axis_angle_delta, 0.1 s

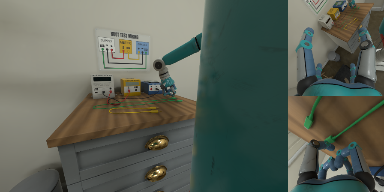R 297 -686 16, -27 -33 -91, 76 -65 1, 13, tips 0 -13 112, 7 0 74, 0 13 111, -5 0 74. L 384 127 428, 26 -79 -55, -87 -45 23, 126, tips 0 73 123, 73 0 123, 0 -73 123, -73 0 123. Base. Head -58 13. Camera 127 -79 156, 52 -83 -23, -85 -53 0

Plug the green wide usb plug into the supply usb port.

right position: -0.8 0.6 1.4; rotation: -0.49 0.87 0.05 0.5; gripper: 1.3; thumb: 0.0 0.1 0.0; index: 8.8 0.0 3.5; middle: 0.0 0.1 0.1; ring: -9.0 0.0 3.6
left position: 0.0 0.0 0.0
head: 0.1 0.0
